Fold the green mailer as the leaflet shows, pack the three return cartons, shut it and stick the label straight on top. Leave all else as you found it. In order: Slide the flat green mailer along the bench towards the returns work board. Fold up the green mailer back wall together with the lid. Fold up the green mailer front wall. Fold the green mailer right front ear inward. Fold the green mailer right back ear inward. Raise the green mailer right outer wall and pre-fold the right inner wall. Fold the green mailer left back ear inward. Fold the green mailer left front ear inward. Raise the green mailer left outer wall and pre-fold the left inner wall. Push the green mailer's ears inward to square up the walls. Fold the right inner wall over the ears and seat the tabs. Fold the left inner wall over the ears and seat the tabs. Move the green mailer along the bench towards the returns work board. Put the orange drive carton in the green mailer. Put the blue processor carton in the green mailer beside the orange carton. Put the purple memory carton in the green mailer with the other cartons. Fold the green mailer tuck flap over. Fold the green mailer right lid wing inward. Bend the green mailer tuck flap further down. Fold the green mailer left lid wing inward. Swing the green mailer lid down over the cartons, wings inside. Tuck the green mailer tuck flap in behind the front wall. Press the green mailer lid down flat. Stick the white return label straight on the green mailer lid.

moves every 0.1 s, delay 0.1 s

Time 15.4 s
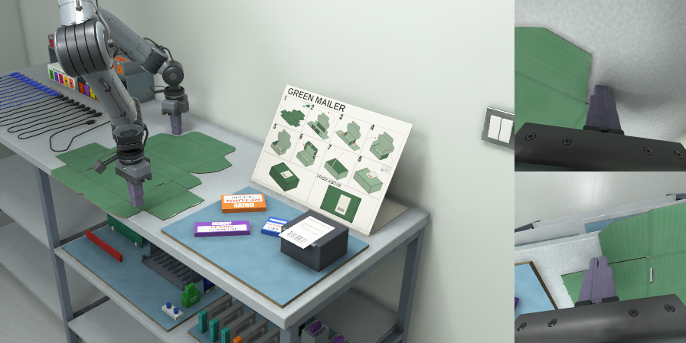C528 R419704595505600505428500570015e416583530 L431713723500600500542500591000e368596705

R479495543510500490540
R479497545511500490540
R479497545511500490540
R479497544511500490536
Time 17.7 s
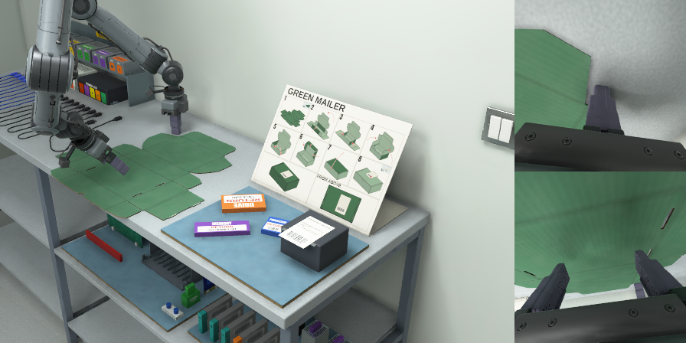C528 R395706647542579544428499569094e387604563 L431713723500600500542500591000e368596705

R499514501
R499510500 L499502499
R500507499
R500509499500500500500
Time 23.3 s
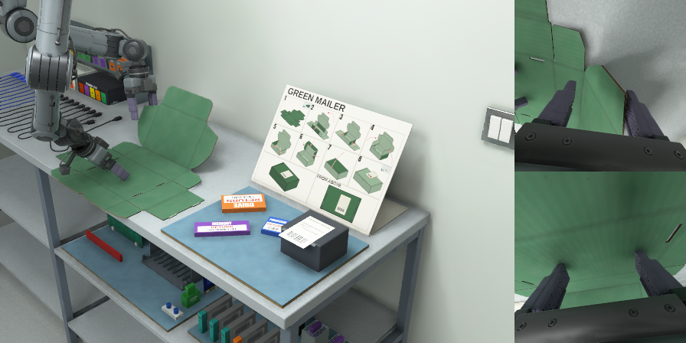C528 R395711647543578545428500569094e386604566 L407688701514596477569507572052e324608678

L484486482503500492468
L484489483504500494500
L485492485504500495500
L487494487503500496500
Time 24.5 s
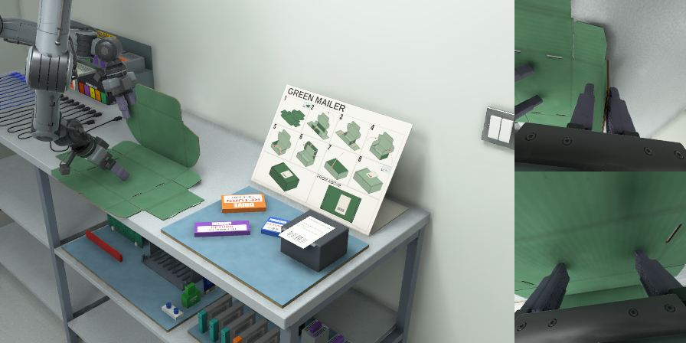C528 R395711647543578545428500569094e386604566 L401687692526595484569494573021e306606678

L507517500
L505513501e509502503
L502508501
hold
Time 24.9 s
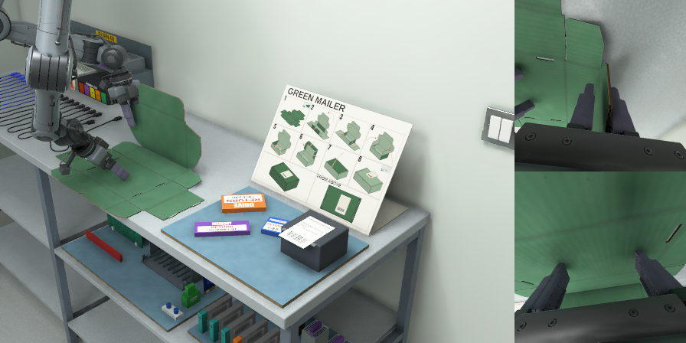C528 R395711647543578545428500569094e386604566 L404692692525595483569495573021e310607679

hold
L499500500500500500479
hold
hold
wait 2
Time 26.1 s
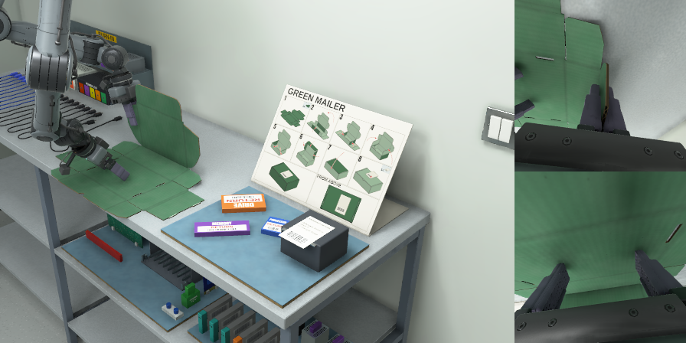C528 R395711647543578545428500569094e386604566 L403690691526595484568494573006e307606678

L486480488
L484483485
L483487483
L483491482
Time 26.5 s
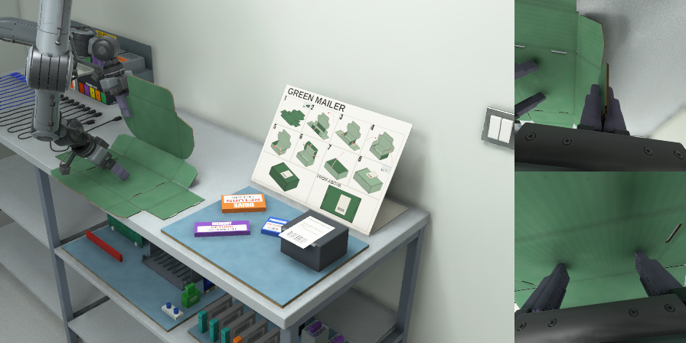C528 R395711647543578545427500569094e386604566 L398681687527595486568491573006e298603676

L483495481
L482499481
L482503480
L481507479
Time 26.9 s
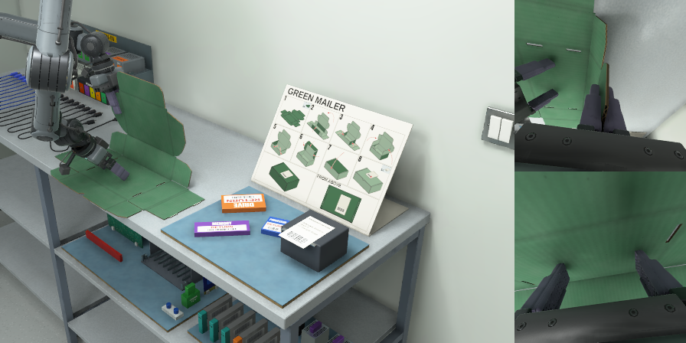C528 R395711647543578545427500569094e386604566 L393677682528595487568490573006e290600678

L481511479e492495490
L481515478497501502500e491495493
L482520478499501500500e489495501
L484523480503501496500
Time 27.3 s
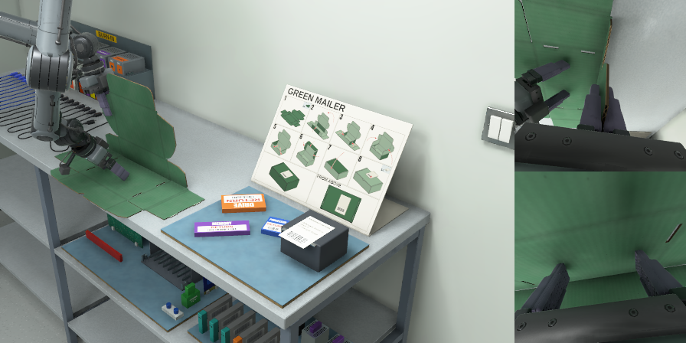C528 R395711647543578545427500569094e386604566 L386678674528595488568490572006e284597679

L487523484508500491500
R501510498 L490521488512499488500
L491520491512499487500
L493518493510500490500
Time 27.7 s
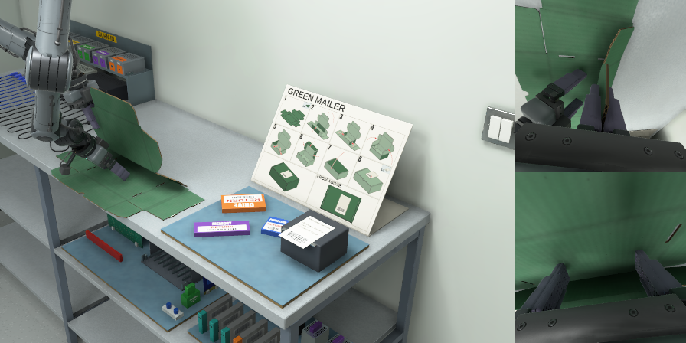C528 R395711647543578545428500569094e386604567 L379685666539592499566472570006e278594683

L496516496506501493500
L499513500503501497500
hold
hold
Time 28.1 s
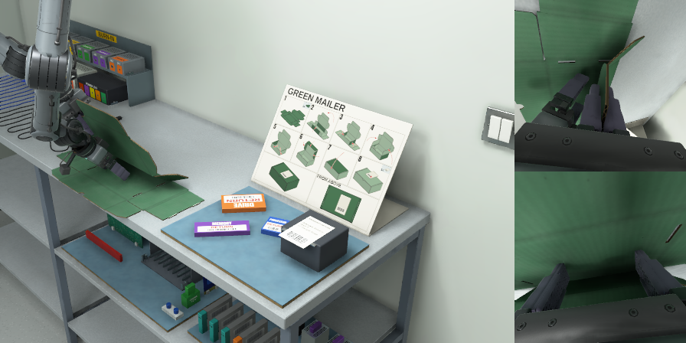C528 R395711647544578545428500570094e386604567 L376687664548587508563459566006e277593681

hold
hold
hold
hold
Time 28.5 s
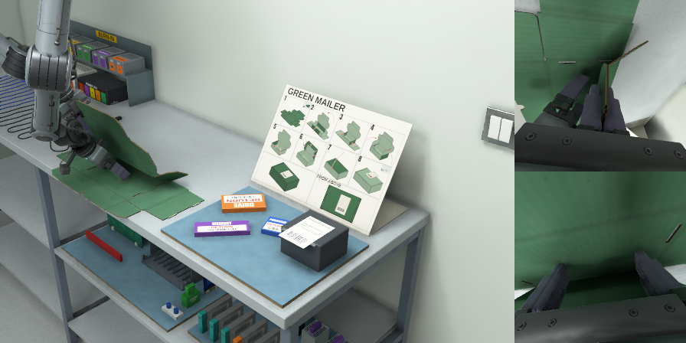C528 R395711647544578545428500570094e386604567 L376687664547588508563460566006e277593681

hold
hold
hold
hold
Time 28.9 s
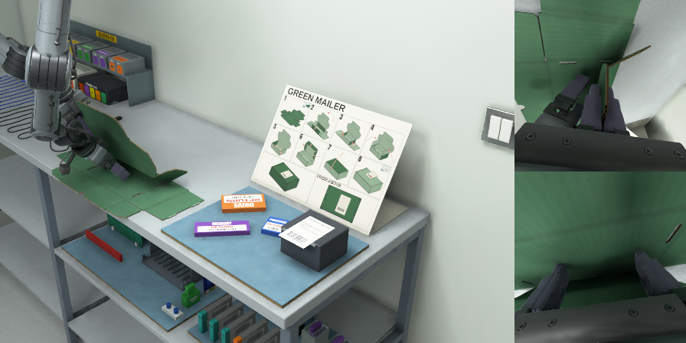C528 R395711647544578545429500570094e385604567 L376688664547588507564460566006e277593681

hold
hold
hold
hold
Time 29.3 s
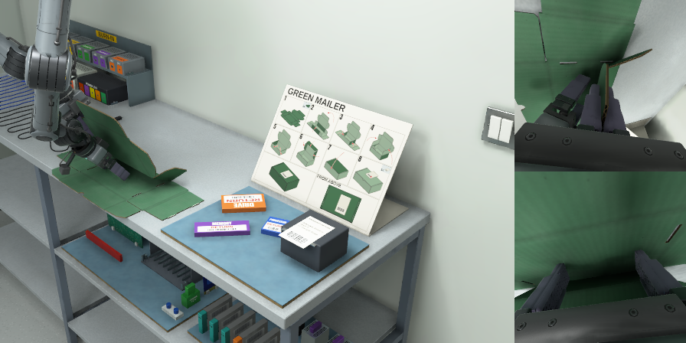C528 R395711647544578545429500570094e385604567 L376688664547588507564461566006e277593681

hold
hold
L507501509497500502500
L512495514494500505529
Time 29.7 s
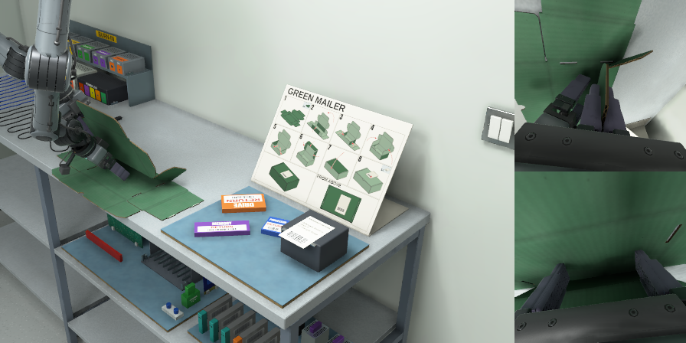C528 R395711647544578545429500570094e385605567 L376688664547588506564462567006e278593682

L518490520492500507500
L523487526491500507500
L528487530491500507500
L525488527491500507500
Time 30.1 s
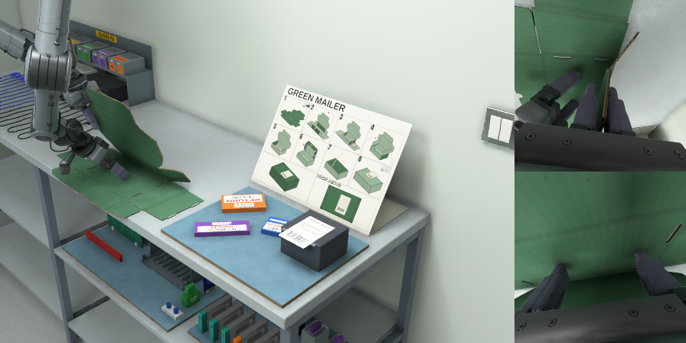C528 R395711647544578545429500570094e385605567 L384682672535593494568479570031e283597686

L524493528495500504500
L523499528
L521502524
L517501519e521508496
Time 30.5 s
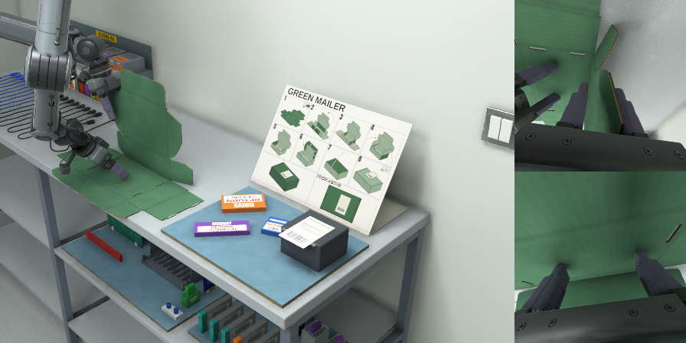C528 R395711648544578545429500570094e385604567 L395680684530595488569487571035e294602683

L512495517
L509488516
L504477516
R500507497499498502460 L497467513500500500523
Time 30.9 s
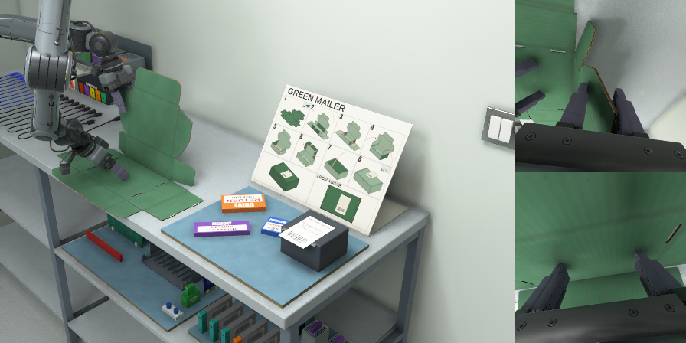C528 R395711648544578545429500570094e385604567 L401676691530595488569487571035e300604679

R500496497499498502460 L488463505500500502500
R498484497499499501460e509497486 L480466496501500504500
R490477492 L473481481503499507500
R479480485500500500460 L470499468504499510500
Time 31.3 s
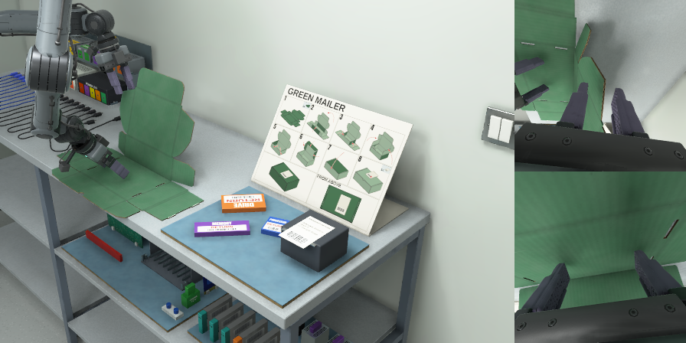C528 R395706646543579544428500570078e387603561 L395661692527596490569488571042e297602670

R467490478500500500460 L476516461503500511500
R464499473500500500460 L489527460503500510500
R463503471500500500460 L500534462502499509500
R462504470500500500472 L506537465502499508500
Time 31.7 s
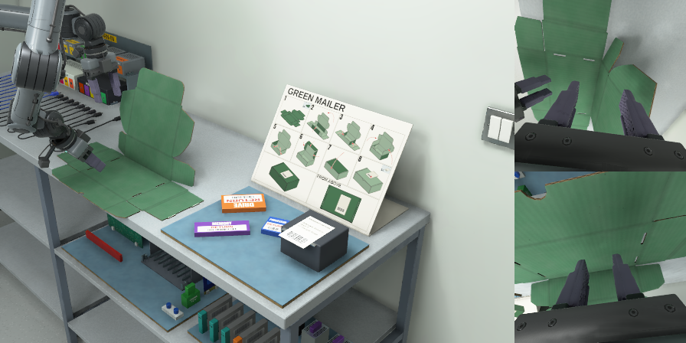C528 R380702636542579544428499570021e379599556 L386669676511599496570495571058e295602697

R463508470 L510537466502500506500
R467513474e480497508 L512537470501500505500
R476518481 L512538478501500504500
R486520486 L513538484500500503500
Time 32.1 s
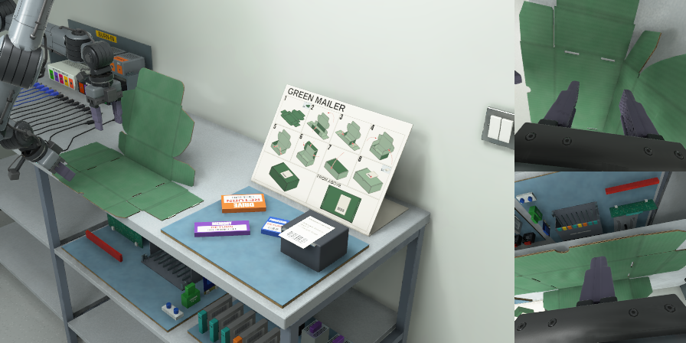C528 R364707625542579544428499569000e370598560 L390686662502600499570499572058e312607699

R493513493 L513537491500500501500
L511536495
L510532498
L508525500
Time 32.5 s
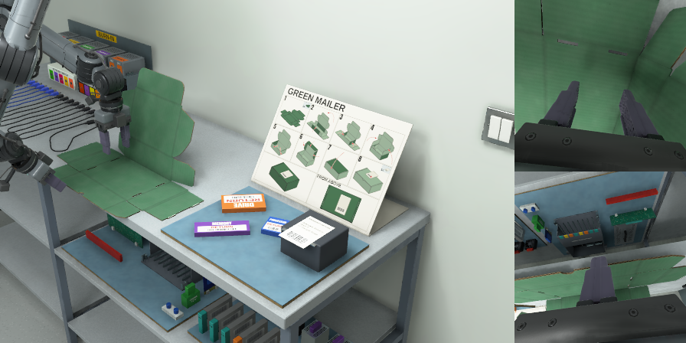C528 R361711622542579544428500570000e368598562 L395702659500600500570500572058e324609696

L504514500
hold
hold
hold
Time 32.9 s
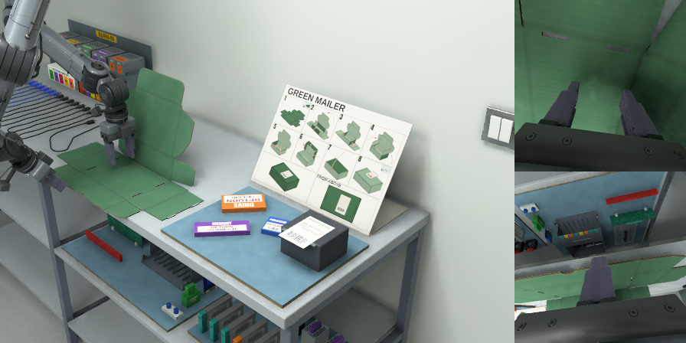C528 R361711622542579544428500570000e368598562 L397707659500600500570500572058e326609695

L500506500
R500503500 L500511500
R501513501500501500500 L501511499500501500500
R502522503 L501509500
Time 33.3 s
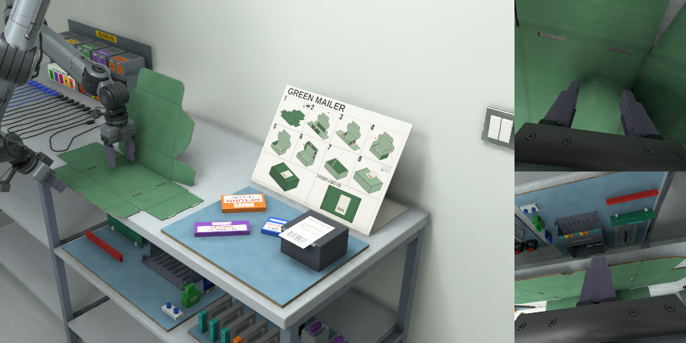C528 R362713622543579544429500570000e367599565 L397711658500600500570500571058e328609694

R504519507 L500508501
R508509510 L500508500
R509495509 L500507499
R509482507 L500508500
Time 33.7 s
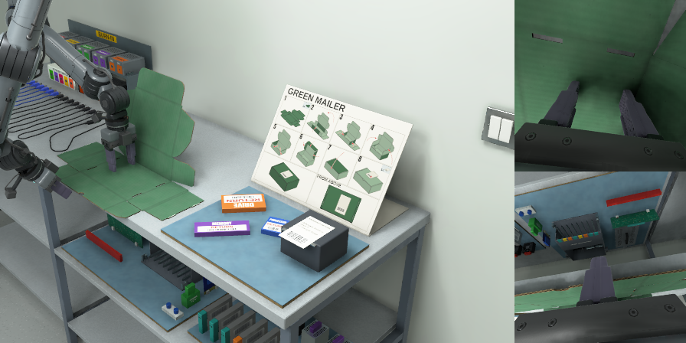C528 R364717626542579544429499570000e367600570 L397713659500600500570500571058e330609693

R509472508 L499509499
R512469513 L498509499
R517470519e519499481
R522474523
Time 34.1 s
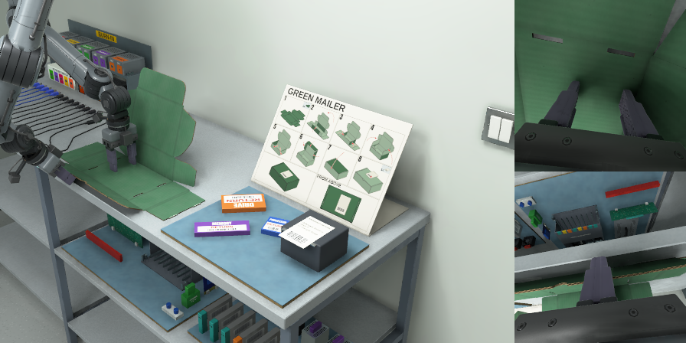C528 R368705630542580543429500570000e373599559 L397713659500600500570500571058e330609693

R525483527
R526492527 L497509499
R526501527
R524509525
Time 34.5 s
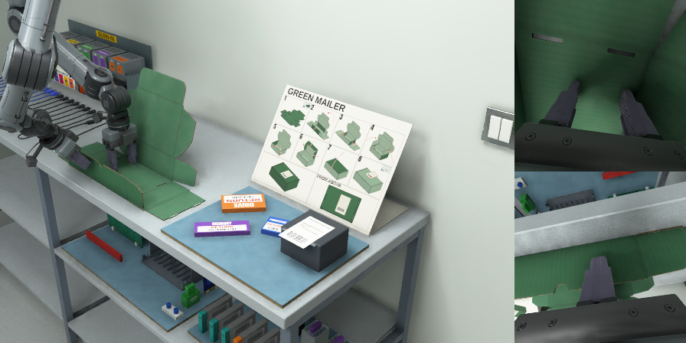C528 R379702640542580543429500570000e379601559 L398713659500600500570500571058e330609693

R518513520
R513512513
R507507507
hold
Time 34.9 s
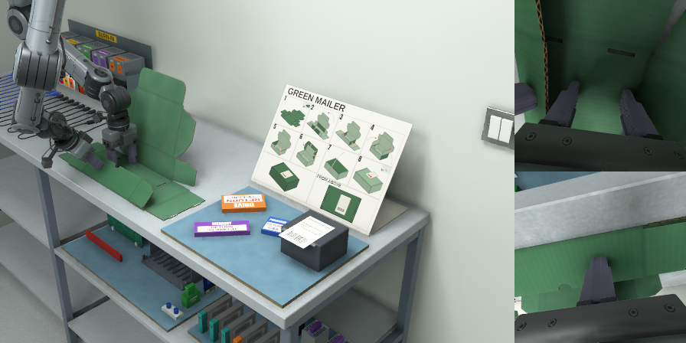C528 R384706645542580543429500570000e380603564 L398713659500600500570500571058e330609693

R504502503
hold
hold
hold
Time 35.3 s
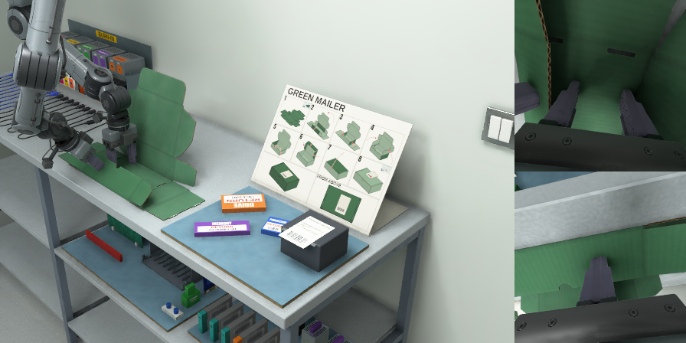C528 R384706645542579544429500570000e380603564 L398713659500600500570500571058e330609693

hold
hold
R498493497
R491486489e500496487
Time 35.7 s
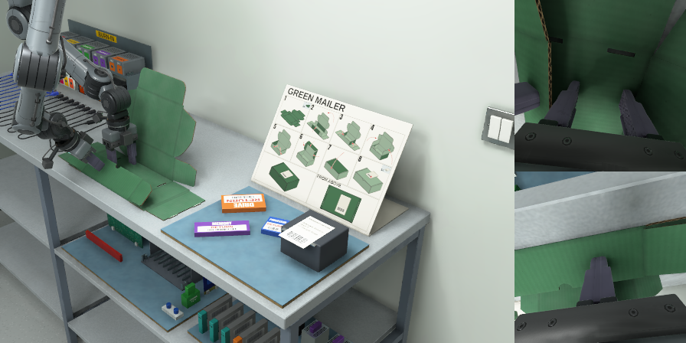C528 R384705645542579543429500570000e380602563 L398713659500600500570500571058e330609693

R481485479e496493484
R476488471e492490482
R483490463e496489477
R497490460e506488471
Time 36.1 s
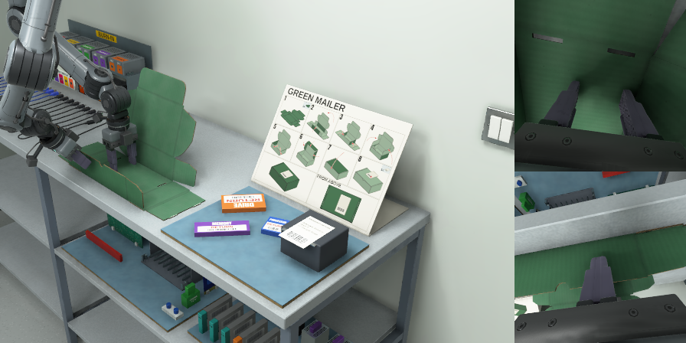C528 R375699634543579544429500570000e378598555 L398713659500600500570500571058e330609693

R514485461499501502500e520486464
R528481464499503505540e533482460
R537485469498505509540
R537490474497507514540
